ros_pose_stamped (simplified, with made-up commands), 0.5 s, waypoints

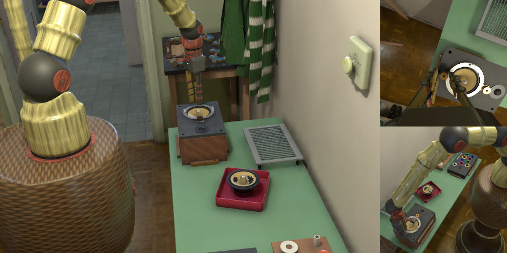R 505 481 156, 0 0 -100, 24 -97 0, 31. Base. Camera 187 -1089 956, 15 85 -50, 97 -22 -7
pose: {position: {x: 0.5053, y: 0.4806, z: 0.1557}, orientation: {x: 0.992, y: 0.123, z: 0.001, w: 0.001}}
gripper: {position: 0.0315}
base: {forward: 0.0000, left: 0.0000, turn_left: 0.000}

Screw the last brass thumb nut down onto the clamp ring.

pose: {position: {x: 0.5053, y: 0.4798, z: 0.1556}, orientation: {x: 0.766, y: 0.643, z: 0.000, w: 0.001}}
base: {forward: 0.0001, left: 0.0001, turn_left: 0.000}
